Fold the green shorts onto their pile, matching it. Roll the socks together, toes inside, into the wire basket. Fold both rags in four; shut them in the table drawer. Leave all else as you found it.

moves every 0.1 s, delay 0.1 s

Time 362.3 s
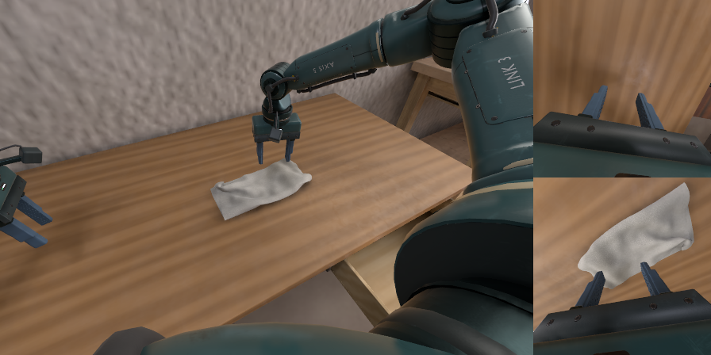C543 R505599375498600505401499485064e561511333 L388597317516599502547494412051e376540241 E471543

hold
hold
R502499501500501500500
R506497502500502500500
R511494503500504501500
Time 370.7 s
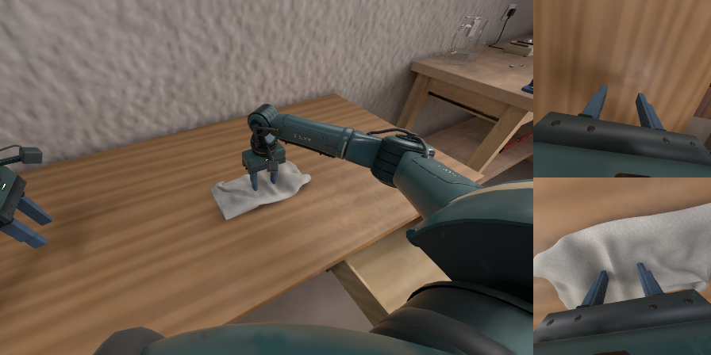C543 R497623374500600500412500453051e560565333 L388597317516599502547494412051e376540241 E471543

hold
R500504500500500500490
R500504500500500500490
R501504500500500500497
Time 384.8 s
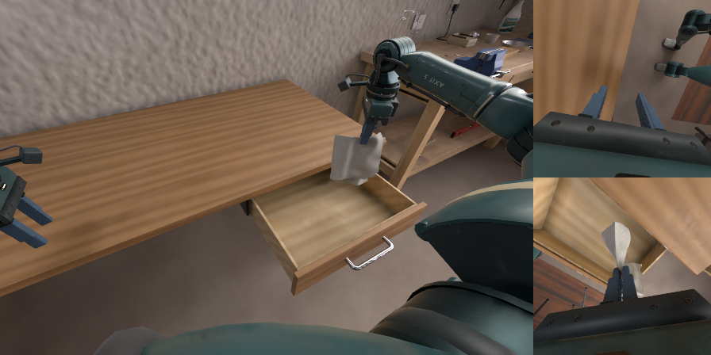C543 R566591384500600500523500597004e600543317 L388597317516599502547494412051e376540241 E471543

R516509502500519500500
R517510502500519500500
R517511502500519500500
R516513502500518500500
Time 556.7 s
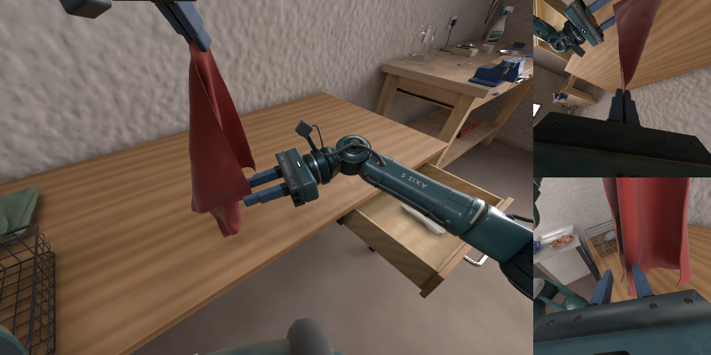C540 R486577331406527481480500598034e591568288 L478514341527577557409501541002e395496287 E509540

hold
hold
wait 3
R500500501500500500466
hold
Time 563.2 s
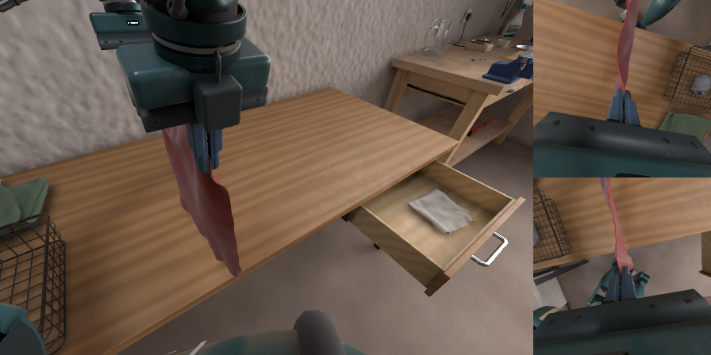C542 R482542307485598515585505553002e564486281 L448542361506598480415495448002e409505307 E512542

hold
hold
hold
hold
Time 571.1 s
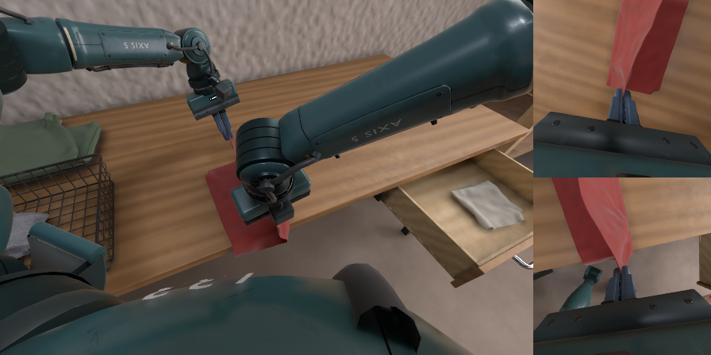C548 R501596311509596526590481540002e560500285 L474596371525596490411519459002e410525324 E520549

R483520492502500497500e481522510 L482520492502499496500
R484520493502500497500e484527511 L483520492501500497500
R484521493501500497500e484529510 L484521493501500497500
R485522493501500497500e484529508 L485522493501500497500
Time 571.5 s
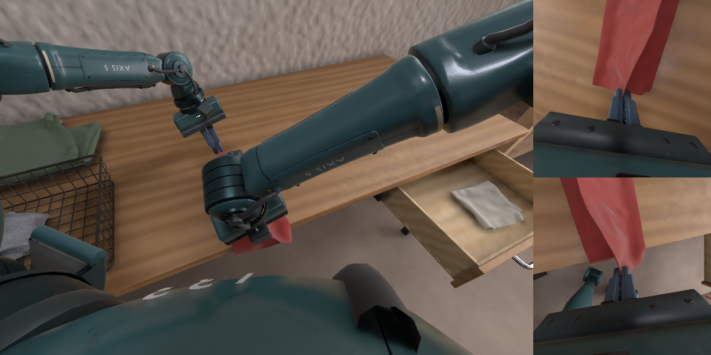C548 R494605308513595528588476540002e551509289 L466604367530595492412524460002e402529319 E520549

R487523494501500497500e487532507 L486523493502500497500
R488523495502500497500e492539507 L488522494502500497500
R491519496e497541506 L491519496
R494514497501500499500e501535504 L494515498500500499500
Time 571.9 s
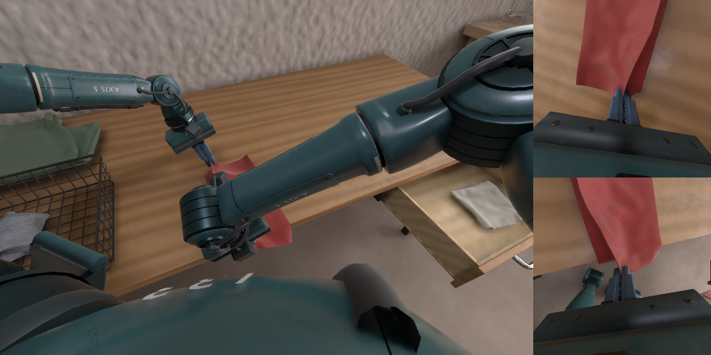C548 R488614305517594530587472540002e545522292 L461614365534594494413529460002e397533315 E520549

R497508498e502521502 L497507499
hold
hold
hold
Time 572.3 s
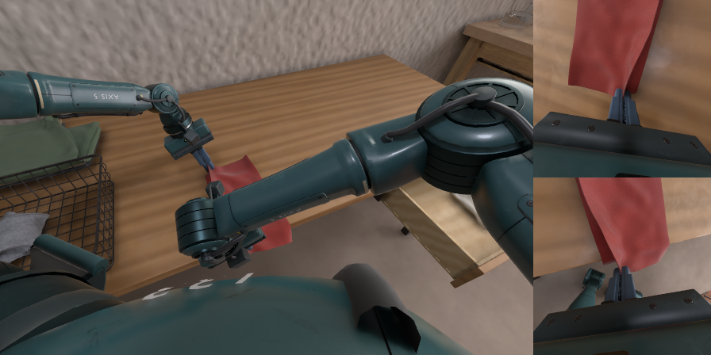C548 R487617304518594530587471539002e546533293 L459617364534594494413529460002e396534315 E520549

L500500500
R500500500500500499500
R499503500e499506500 L499504500501500499500
R499507500500499499500e500512501 L499507500
Re501510500 L499505500500499499500
R500502500 L500501500
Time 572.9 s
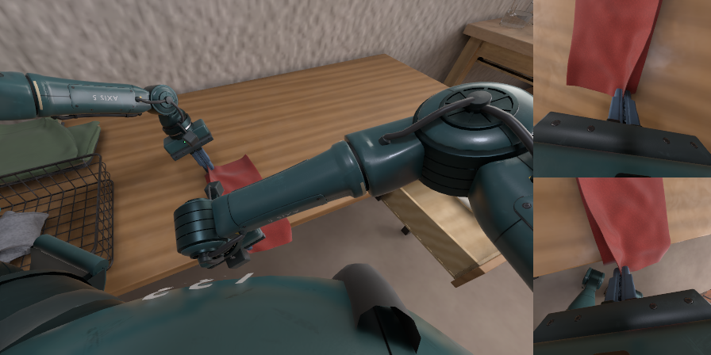C549 R487618304518594530587470540002e546534293 L459618364535594494413530460002e396535315 E520549

hold
hold
hold
hold
R500500500500500500526 L500500500500500500526
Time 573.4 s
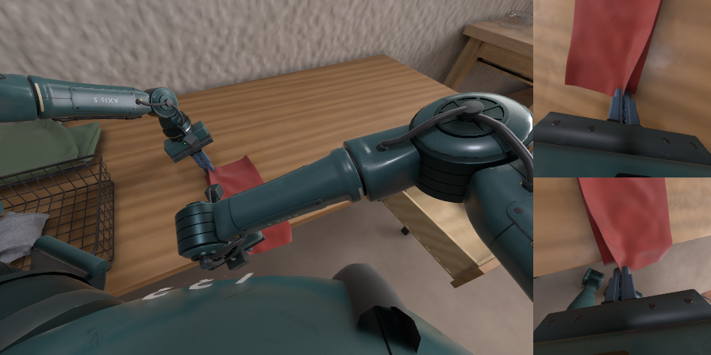C548 R487619304518594530587470540002e546536293 L459619364535593494414530460002e396535315 E520549

hold
hold
hold
hold
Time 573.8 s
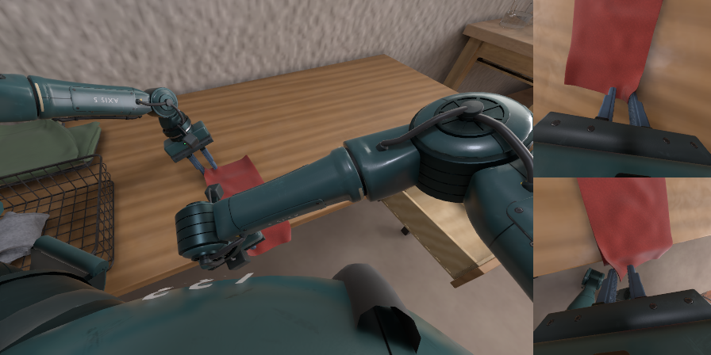C548 R487619304518594530587470540024e546536293 L459619364535594494414530460027e396535315 E520549

hold
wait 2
R496499498498500503500 L497499499499501503500
R492496496497500506500e511508501 L493497497497501506500
R491490495496500510500e520513501 L492491497495500510500
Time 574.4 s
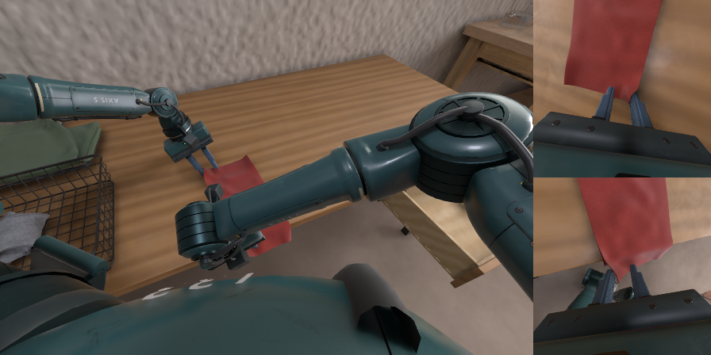C548 R486619304517594529587472540028e546536293 L458619364534594494413529460028e396535315 E520549

R493484495495500512503e527508501 L492483499494500512503
R498474495495500512500 L495472503495501512500
R504468496496500510500 L498468504496501510500
R513468499498498507500 L505472505498500508500
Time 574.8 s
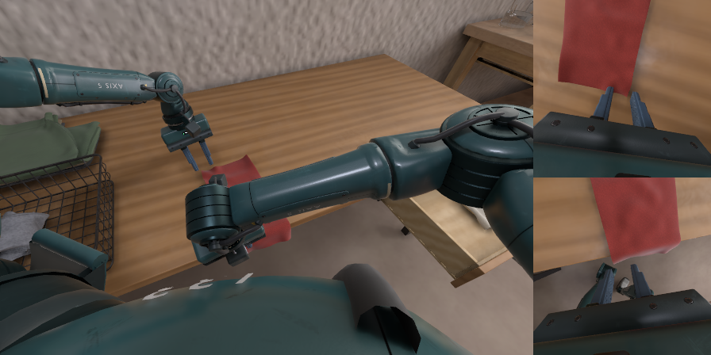C548 R484611302502597523590488542031e556538294 L455611364519597487410512459031e399531317 E520549

R523474502501495506504 L510483502500499506500
R531482505503494505500 L513491500501500504500
R535487508503494504500 L514494498502500503500
R537491509502495503500 L514496497502500502500
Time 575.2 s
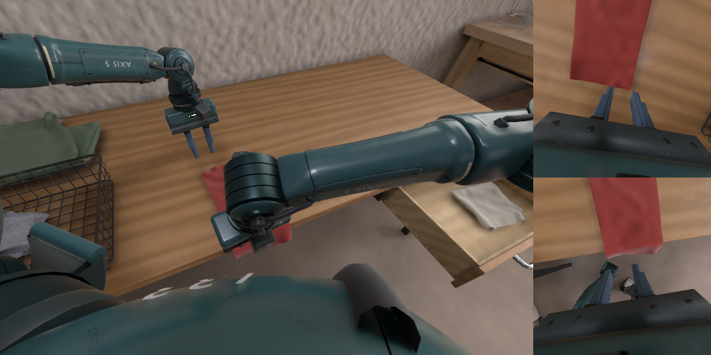C549 R492600302491597523589497546035e572533292 L459603365510598486409504458031e403526320 E520549

R537492510502496502503 L514497496502500502500
R537493510502496502500 L515498495501500502500e508493504
R537493510502496502500 L515498495501500502500
R537493510503495503500 L515499495502500502500
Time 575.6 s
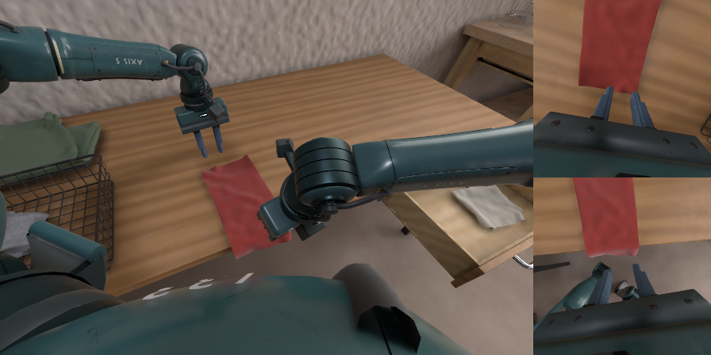C549 R508597306486596526585499552038e590531285 L465601363507599489409502458031e407525322 E520549

R537491510503495503504 L516500494502500502500
R536489510505494504500 L517500493502500502500
R535487509506493506500 L518500492502500502500
R534486508507493507500 L518500491503500501500
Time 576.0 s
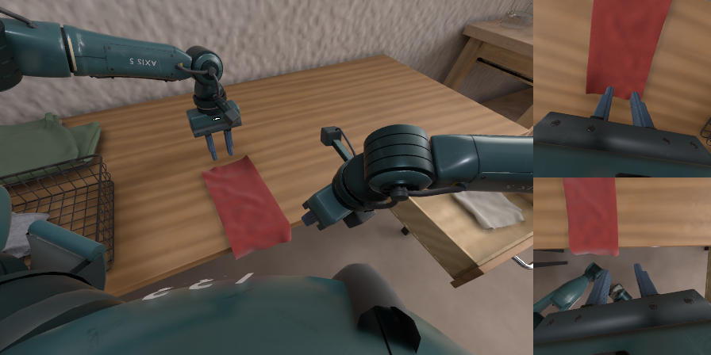C549 R523593311479593529581500559042e607531273 L472602361504600491409500458031e411523324 E520549

R535486508507493507504 L519499490503500501500
R534486508507492506500e529501458 L520499489503500501500
R534485509507492506503e523500460 L521500488503500501500
R534483510508492507500e520503460 L521501485503500501500
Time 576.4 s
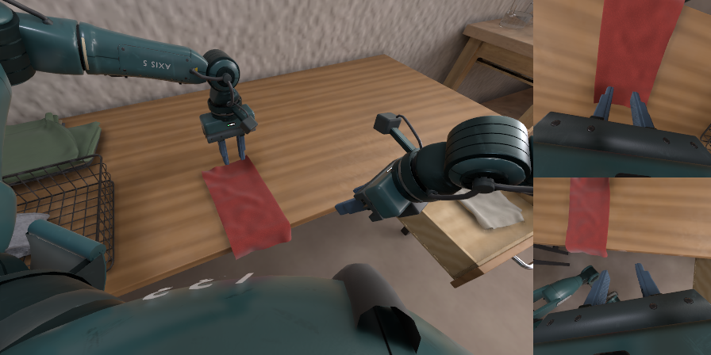C548 R538588314466587536574501567046e621532256 L480601357502600495409500458031e415522326 E520549

R533482511508492508503e516505462 L522501482502500501500
R530481511509491508500 L524500479502500501500e518493505
R527480513509491509504 L524501476502500501500
R523478515508491510500 L524501474
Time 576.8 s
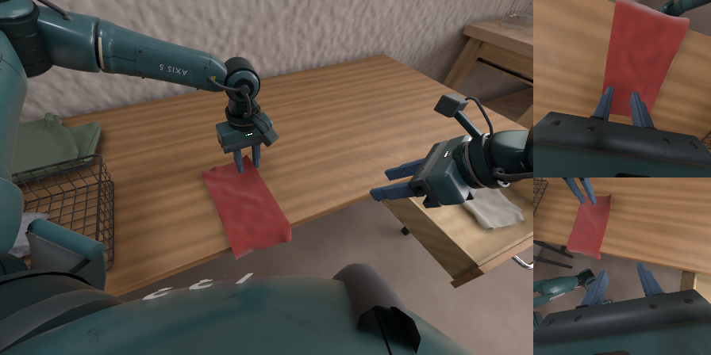C548 R552580319453578541566501575052e628533240 L489602349501600499409500458031e422520328 E520549

R519480515507491510503 L524505471
R514480516507491509500 L523507469
R511481515507492508500 L521507469
R507484512505494507500 L517506474
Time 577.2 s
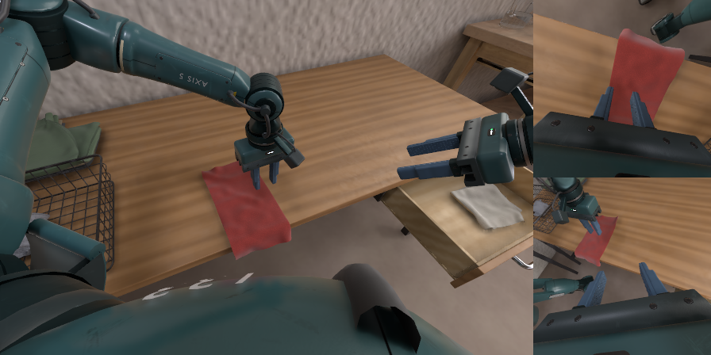C549 R560571325437566542556501583059e629537235 L499603337500600500409500458031e430519330 E520549

R505489509504496505500 L513504481
R502494505502497503500 L507502490
hold
R500500500500500500500
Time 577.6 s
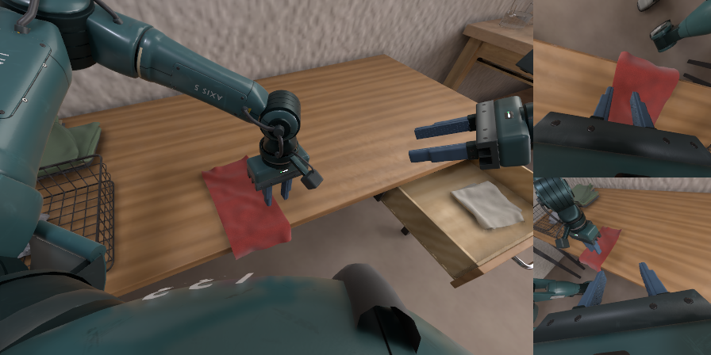C548 R563566329429558541550500587059e629539236 L505605329500600500409500458031e436519331 E520549

R500501500
hold
hold
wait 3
L502505500500500501500e508498500
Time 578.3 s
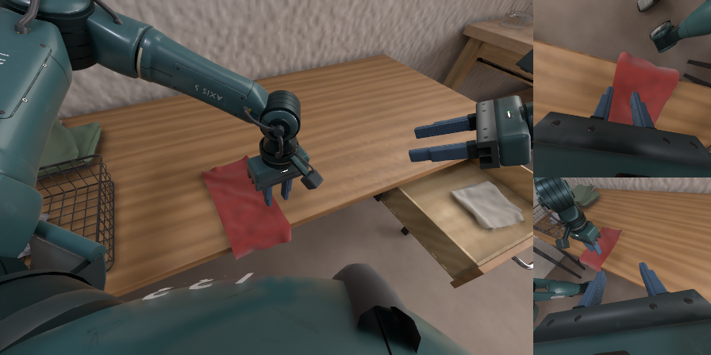C548 R563566329429558541550500587059e629539237 L505605329501600500409500458031e436519331 E520549

L504511499500500502500e511503502
L507517497499500503500e517507503
L508522496499499503500e519512504
L508525496499499503500e519516504
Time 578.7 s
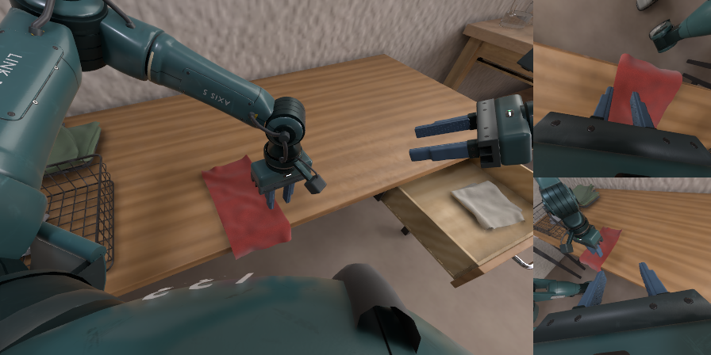C548 R563566329429558541550500587059e629539237 L507609328498600499409498458031e440520332 E520549

L509524496499500503500e520514503
L507520497499500502500
L505514498499500502500
L502507499
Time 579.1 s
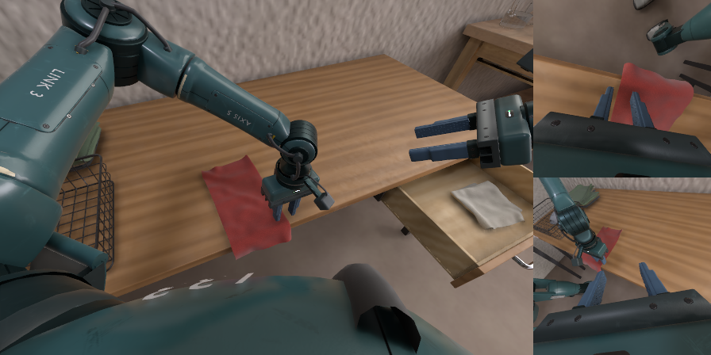C549 R563566329429558541550500587059e629539237 L510619326494600498410493458031e448526333 E520549

hold
hold
L500500500
L500501500
L500502500
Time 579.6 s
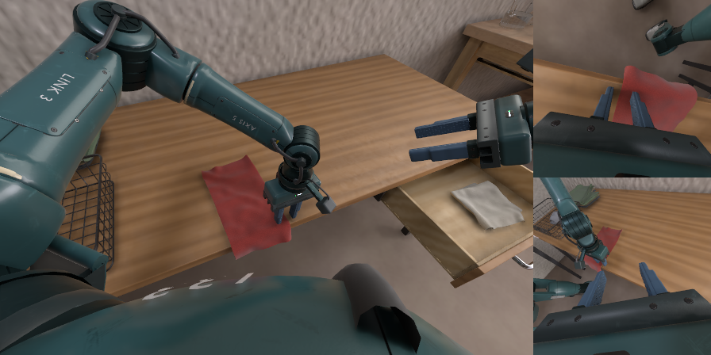C548 R563566329429558541550500587059e629539237 L511621326493600497410492458031e450527333 E520549

L500503500
L500503500500500500497
L499503500
L497503499500500500497
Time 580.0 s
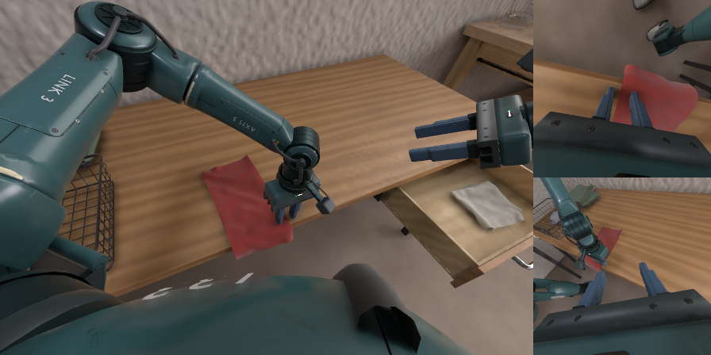C548 R563566329429558541550500587059e629539237 L511621326493600497410493458028e450528333 E520549

hold
L496502498499500501496
L495503498
L496503498500500501496
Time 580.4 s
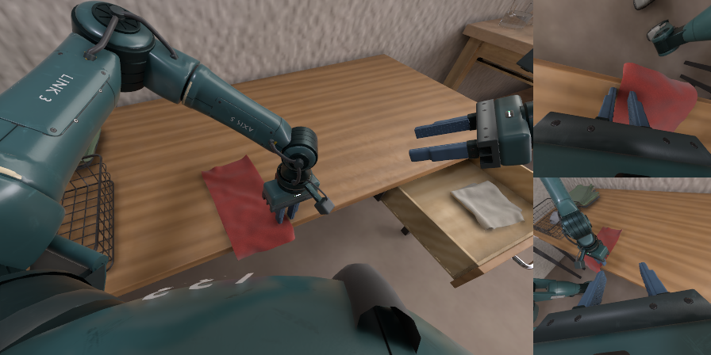C548 R563566329429558541550500587059e629539237 L510621326494600497410493458021e449528333 E520549

L496503498
L496502497499500501495
L495502497
L496503498500500501496
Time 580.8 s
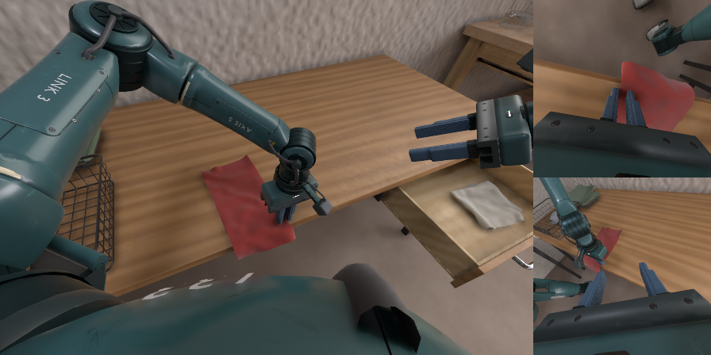C548 R563566329429558541550500587059e629539237 L509621326494600497410493458014e448527333 E520549

hold
L497502499500500501497
L497502499
L496503498499500500497
